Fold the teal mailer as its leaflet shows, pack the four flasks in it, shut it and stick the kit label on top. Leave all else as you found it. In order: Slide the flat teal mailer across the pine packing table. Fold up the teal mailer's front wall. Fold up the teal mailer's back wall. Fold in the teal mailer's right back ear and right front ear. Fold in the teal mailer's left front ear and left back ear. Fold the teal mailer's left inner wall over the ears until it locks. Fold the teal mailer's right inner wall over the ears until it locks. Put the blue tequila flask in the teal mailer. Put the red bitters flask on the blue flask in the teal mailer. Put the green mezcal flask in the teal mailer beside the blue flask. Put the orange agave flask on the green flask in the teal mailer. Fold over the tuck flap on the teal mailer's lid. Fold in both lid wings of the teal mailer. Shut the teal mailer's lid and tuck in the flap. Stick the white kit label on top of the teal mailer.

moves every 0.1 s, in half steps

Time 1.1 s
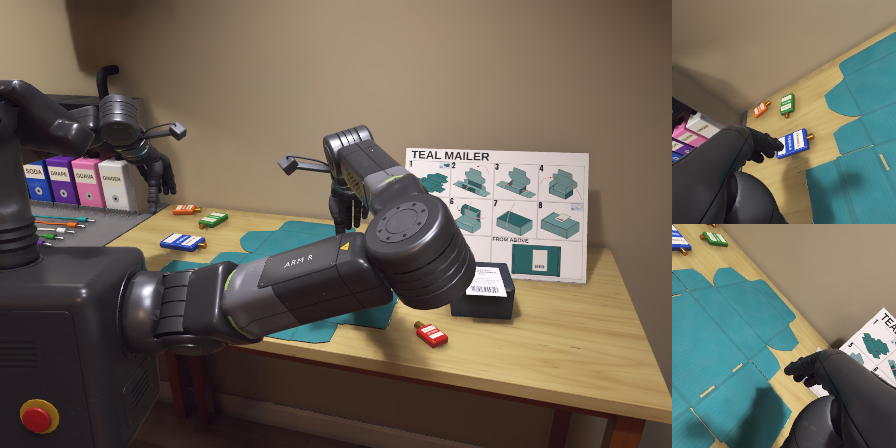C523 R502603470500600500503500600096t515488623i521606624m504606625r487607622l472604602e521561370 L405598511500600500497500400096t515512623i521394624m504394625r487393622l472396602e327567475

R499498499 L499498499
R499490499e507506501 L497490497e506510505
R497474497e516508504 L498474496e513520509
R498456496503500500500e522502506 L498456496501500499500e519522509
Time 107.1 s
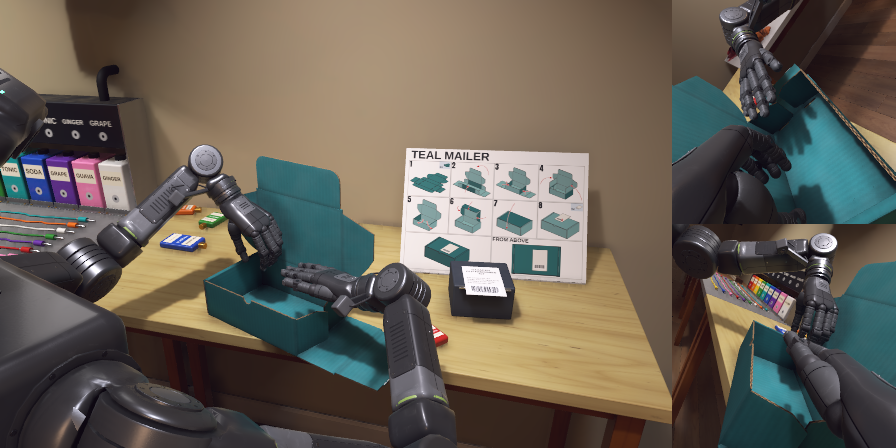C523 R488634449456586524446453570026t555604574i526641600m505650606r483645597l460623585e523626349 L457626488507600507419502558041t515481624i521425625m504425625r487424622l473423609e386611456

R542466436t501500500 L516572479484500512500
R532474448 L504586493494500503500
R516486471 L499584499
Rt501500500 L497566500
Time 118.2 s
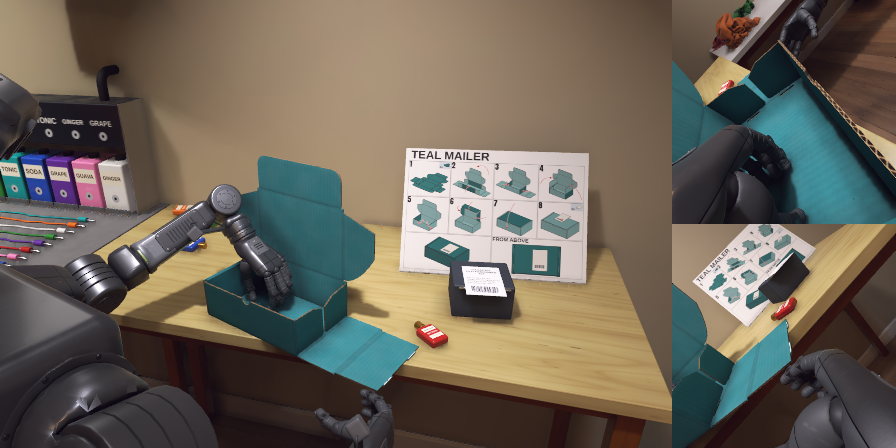C523 R502655414448517584585510551071t515505625i521590626m504592625r487590622l472592608e453661305 L459647485501600500418501558041t515481624i521425625m504425625r487424622l473423609e388618452

R542504563500504500500t500502500i500497500m500495500r500497500l500497501e586506519
R530462547508498483500t500500499i500501500m500499500e597496494
R511426524518494465500t500506500i500497500m500499500r500496500l500496501e600484467 Li499500500
R492416512521492454500t500511500i500494500m500498500e581482468
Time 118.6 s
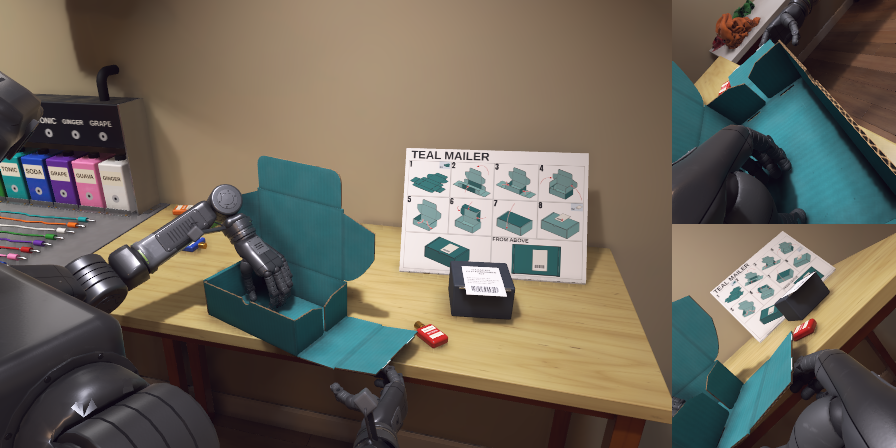C523 R507646422449519584584492553066t515508624i521588626m504589625r487587622l473588609e472660304 L459647485501600500418501558042t515482624i521425625m504425625r487424622l473423609e388618452

R482426511519492450500t500512500i500493500m500496500r500497500l500497500
R479438516517492445500t501514499i500491500m500494500r500498500
R482448519517492445500i500492500m500493500r500498500
R490462523517490445500t499493500i501500500m500498500 Li501500500
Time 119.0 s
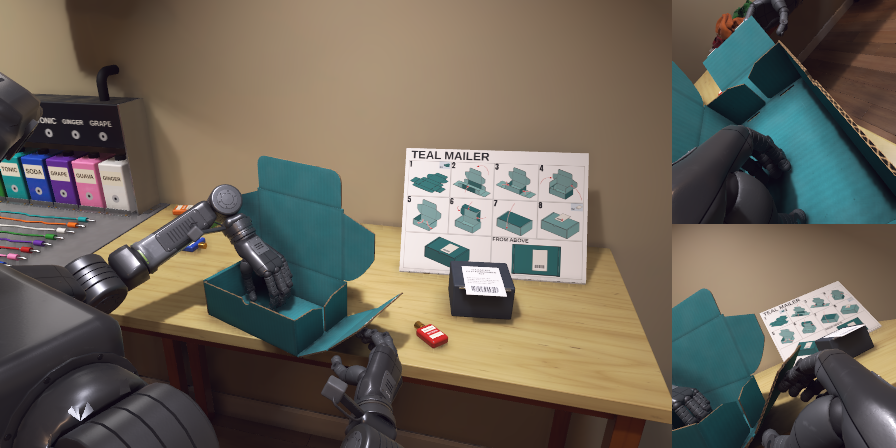C523 R504635425453526584573459554045t516521624i520580626m504583625r487584622l473585609e484657302 L459647485501600500418501558042t515482624i520425625m504425625r487424622l473423609e388618452

R497474527516488447500m500499500r500499500e613452492
R505486527513490450500r500499500l500499500e591458504
R507488525512490451500t500498500m500499500r500498500l500498500e535488524
R505486527512490451500t500499500i500502500r500499500l500499500
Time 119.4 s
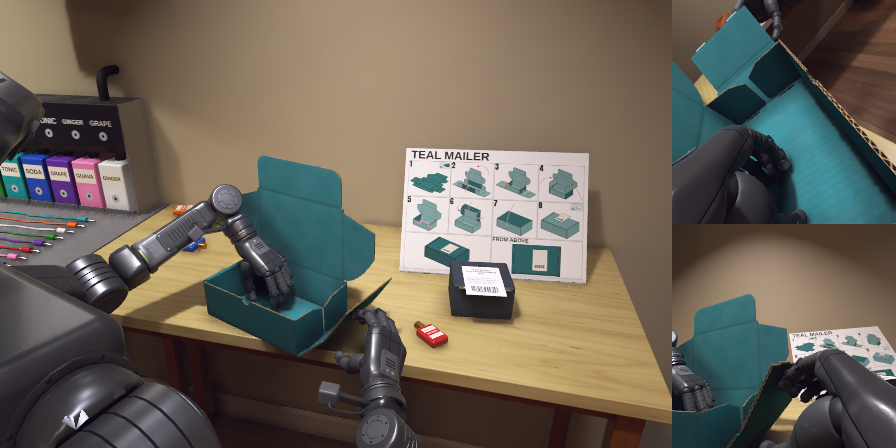C523 R505631430458535584545428553055t515512624i521581626m504582625r487583622l473584609e501650303 L460647485501600500418500558042t516482624i521425625m504425625r487424622l473423609e388618452

R503482527516488450500t500501500r500499500 Lt498497500
R503484530516488447500
R503484530516488444500
R506486529516488444500i501500500r500499500l500499500
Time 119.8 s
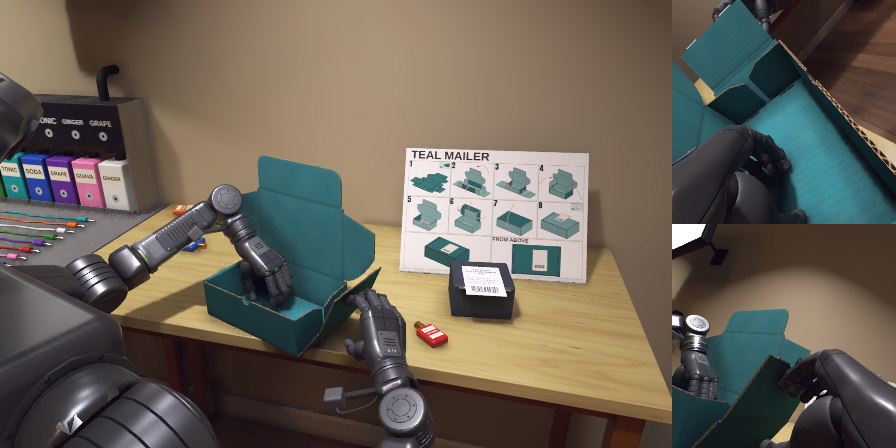C523 R506628436465540585510412546054t515512624i521581626m504582625r487582622l472584609e497654315 L460647485501600500418501558042t515482624i521425625m504425625r487424622l473423609e388618452

R504486528515488446500m500499500l500501500 Lt498497501i500499501
R501486531513490447500t500504500i500498500l500499500
R500484535513490447500t500501500i499500500
R489482550509492451500
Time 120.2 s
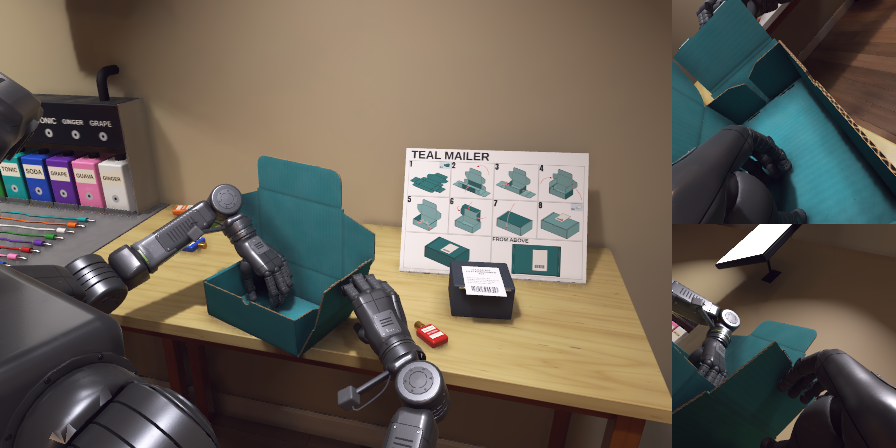C523 R506625442475543587473411536051t515514624i521579625m504581625r488581622l473583609e500653325 L460647485501600500418500558041t515481625i521425626m504425625r487424622l473423609e388618452

R476478570501496457500
R467480581497500468500 Li500499500
R465486582498504476500
R469506569502506486500 Lt499498499
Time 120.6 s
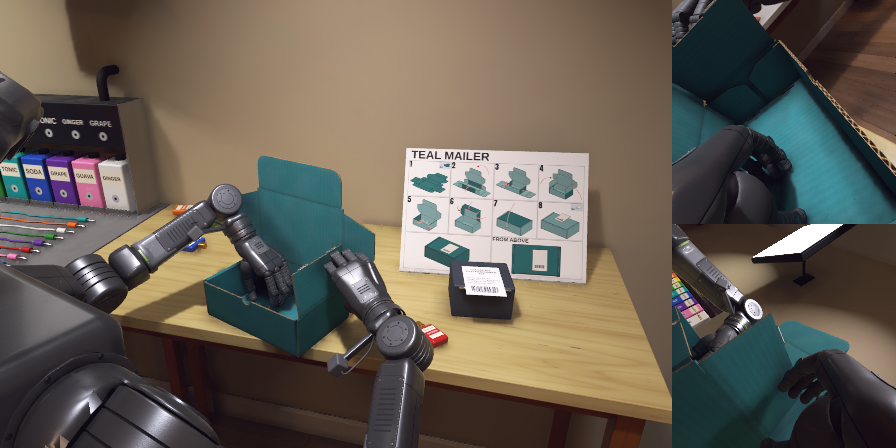C523 R500622458485548586454419537052t515514624i520580625m504581625r488581622l472583609e505648339 L459647485501600500418500558041t515481625i521425626m504425625r487424622l473423609e388618452

R475524553510508495500i501501500 Li499499499
R481536539510508495500
R482538532502508489500i501501500
R481530526488504475500 Li500499500
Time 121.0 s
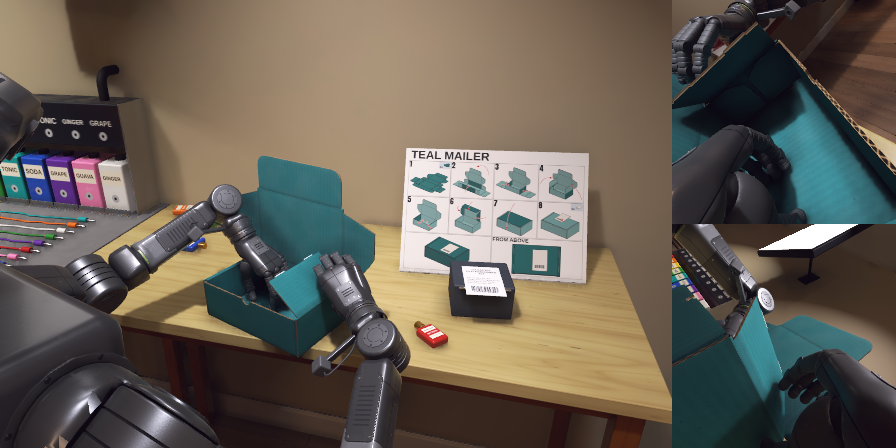C523 R496628465492546589451421536053t515513624i521582625m504581625r488581622l472583609e498650344 L459647485501600500418501558042t515482624i520424625m504425625r487424622l473423609e388618452

R480524519474502463500
R484516515467500456500 Lm499500500
R486514512465500455500i501499500
R491510510473500464500t502501500 Lt499498501
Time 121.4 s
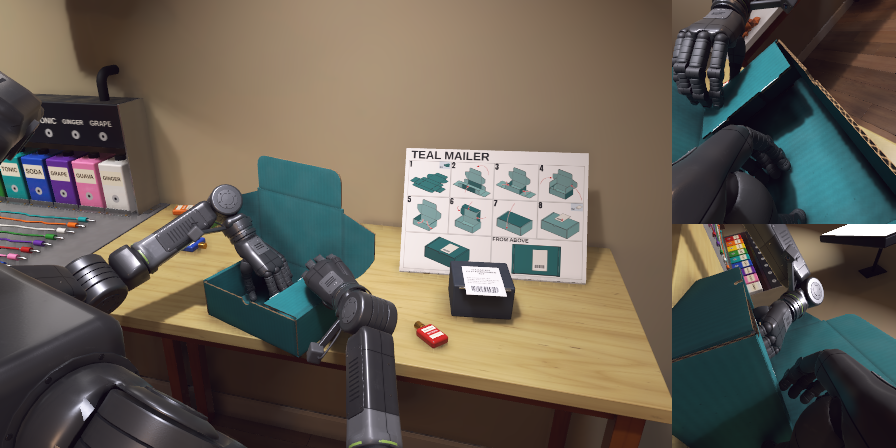C523 R494631467507562578433445549054t513513624i521582625m504581625r488581622l472583609e507642348 L460647485501600500418500558042t515482624i520424625m504425625r487424622l473423609e388618452

Ri501498500 Li501500501
R499502501496500496500t502501500
Rt503502500
Li500501500
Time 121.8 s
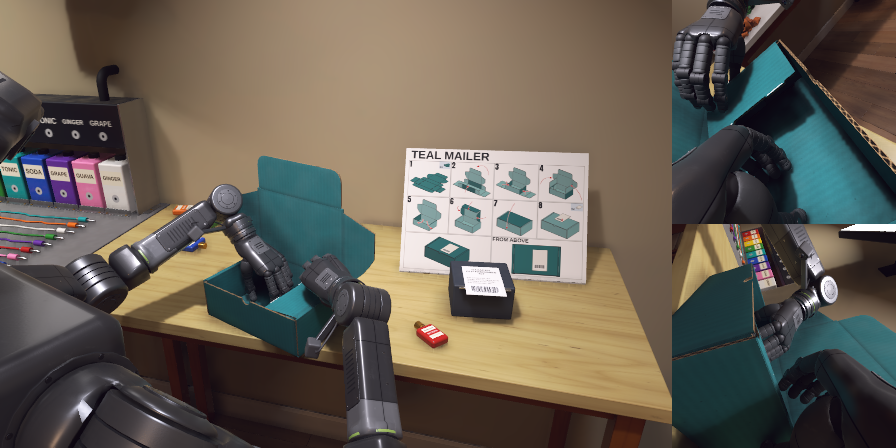C523 R494632468512566574429453553054t514512624i521581625m504581625r488581622l472583609e509640350 L460647485501600500418501558042t516482625i521424626m504425625r487424622l473423609e388618452

R500504503497500500500t502502500i500499500m500499500r500497500l500498500 Lt498498500
R497508503487498494500t501507500i499496500m500498500r500494500l500494500
R496512504477496490500t500508500
R495514506473494488500i500496500m500498500r500496500
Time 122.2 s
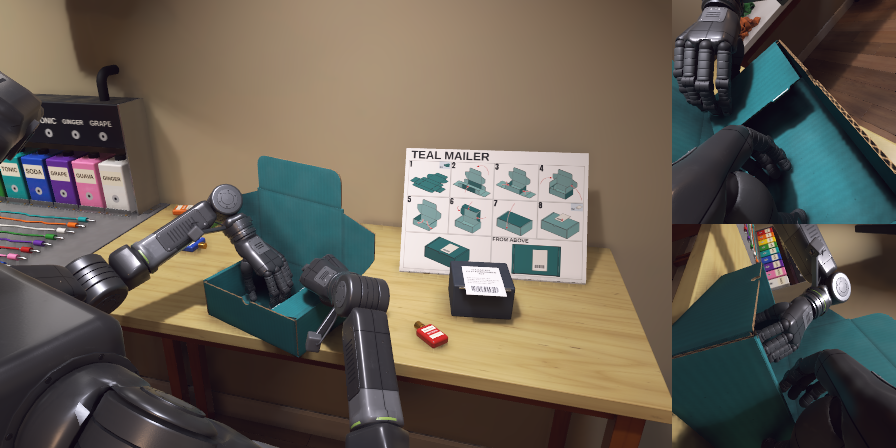C523 R494634468514573567426463556049t513515624i520579625m504579625r488576622l472577609e510638353 L460647485501600500418501558042t516482625i521425626m504425625r487424622l473423609e388618452

R493516507471494487500t501507500i501496500m500498500r500497500l500498500
R493516507471494487500 Li500501499
R492518506470494489500
R496520502474494493500t503507499
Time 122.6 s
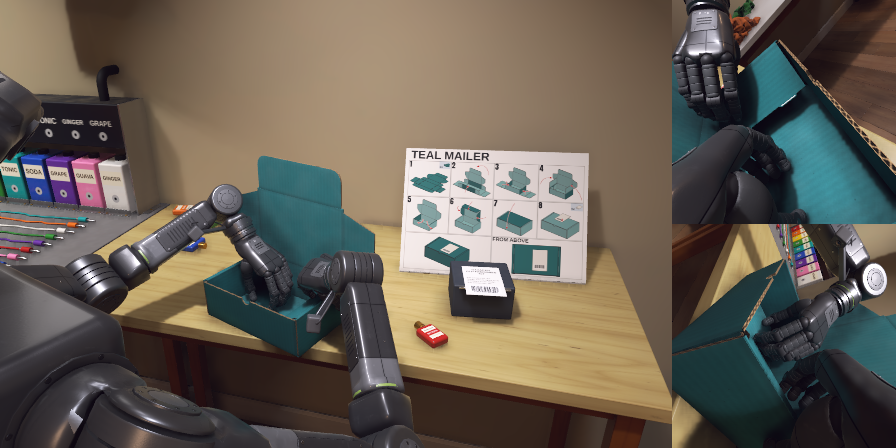C523 R493636468518582554422479558046t512516624i521577625m504577625r488574622l472576609e512631360 L460647485501600500418500558042t515482625i521426625m504425625r487424622l473423609e388618452

R500520500477496498500t504509499i500498500m500499499 Li500499500
R503520497480498501500t504512498i500494499m500496499r500498500l500497500 Li500499501
R503518497480498501500i500493499r500497500
R503518497480498501500t503511499i500492499m500496500l500497500
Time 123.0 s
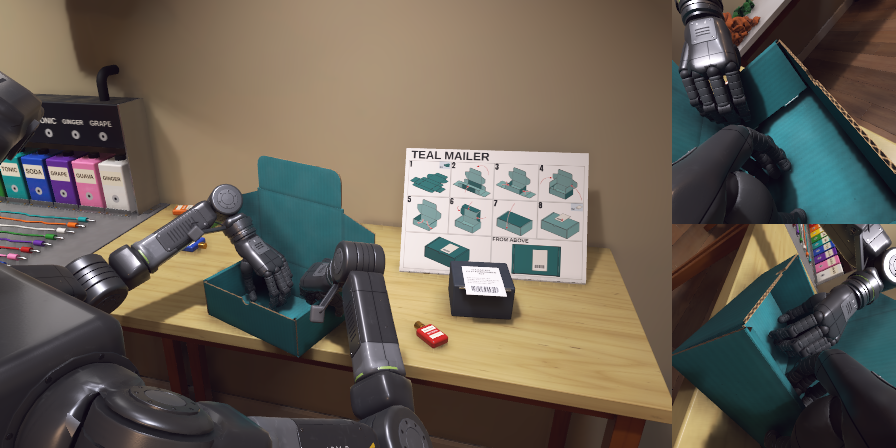C523 R494640467518590540420489560036t514522623i521573625m504574625r488571622l472574609e513627364 L460647485501600500418500558042t516482624i521425625m504425625r487424622l473423609e388618452

R503516497482498502500t502510499i500493500m500497500r500497500l500497500
R503516497482498502500t502511499i500493500m500496500
R503516497480498501500t502512498i500493499m500496500r500497500l500497500
R506518497480498501500t502512497i500492498m500495499r500496500l500496500
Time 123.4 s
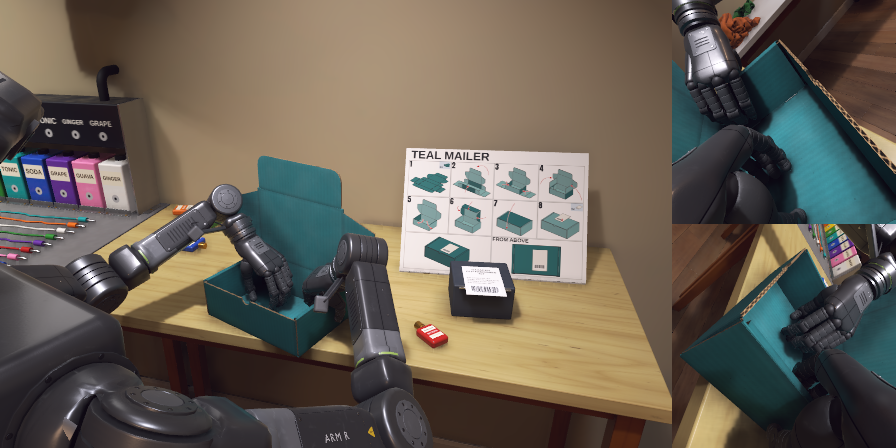C523 R495643465517594530420496560026t514528623i520568625m504570625r488569622l472571609e513624367 L460647485501600500418501558042t516481624i521425626m504425625r487424622l473423609e388618452

R504516498483498501500t502512497i500491498m500495499r500496500l500496500
R503516497489498501500t502513497i500489498m500495499r500497500l500497500
Rt502513496i500488497r500497499
Rt502515496r500497499
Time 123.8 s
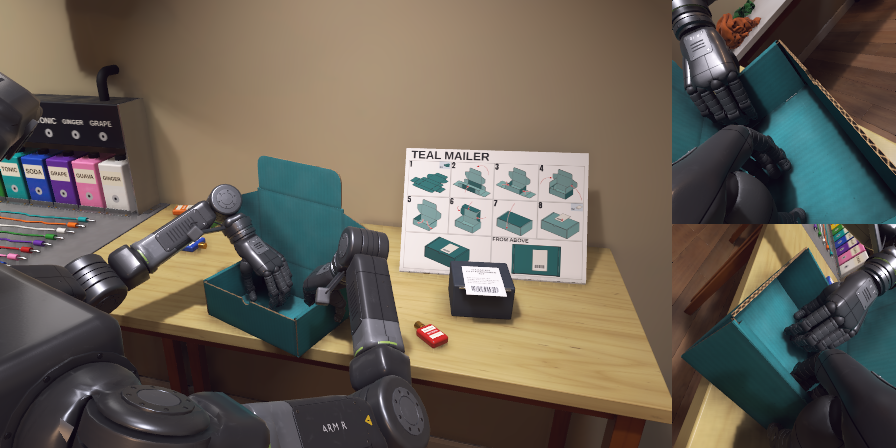C523 R495644465517596523419500559023t514530623i520568625m504568624r487565622l472567609e512621370 L459647485501600500418501558041t515481624i521425626m504425625r487424622l473423609e388618452

R504514496t502516495i501487497m500495499 Lt498499500
R504510496t502517495 Li500500499
R504508496t503518494i501487497
R503506497497500500500
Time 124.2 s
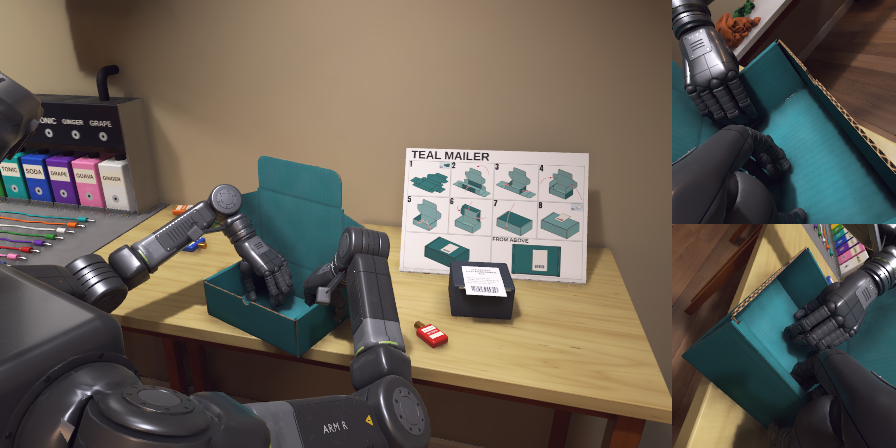C523 R495643465517596523419500559022t514531623i521568625m504567624r487565621l472567609e512621370 L459647485501600500418501558041t516481624i521425625m504425625r487424622l473423609e388618452

R504502496t502519493i500486496m500495498r500497499
R504500496 Lt498500500
R504498496t502521493i500484496m500494498
R504494496 Lt498500501i500500501
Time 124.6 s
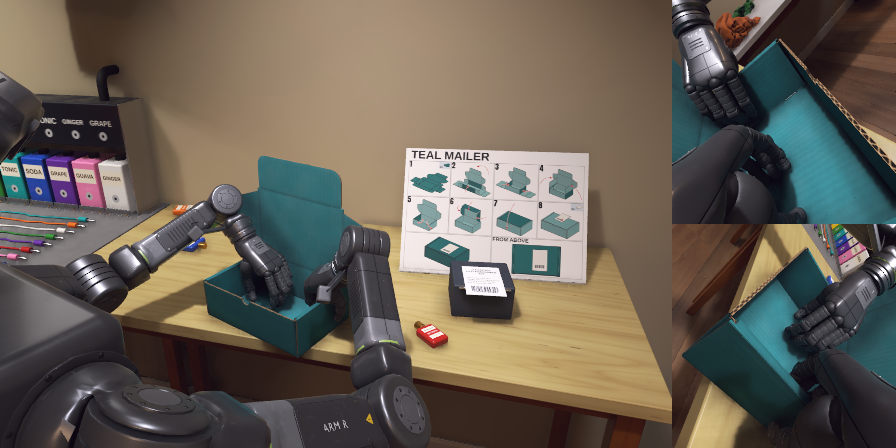C523 R496643465516596522419500559021t514531623i521568625m504567624r487565621l472567609e512621370 L459647485501600500418501558041t516481624i521425625m504425625r487424622l473423609e388618452

Rt502524491i500481495m501491498l500497500 Lm501500500
Rt502526490i500479494m501489497r501496499 Lt497501501
hold
Rt502528489i499479493l500498500
